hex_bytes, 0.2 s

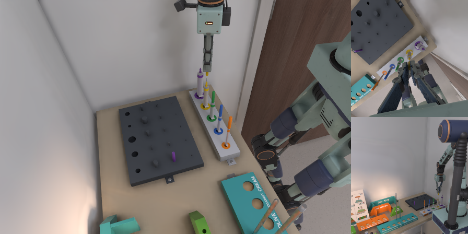R 71 420 583, 0 100 0, 15 0 99, 8. Base. Camera 608, -5 75 66, 100 6 0

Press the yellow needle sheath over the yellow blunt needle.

7FC801858800800800FFF800800800
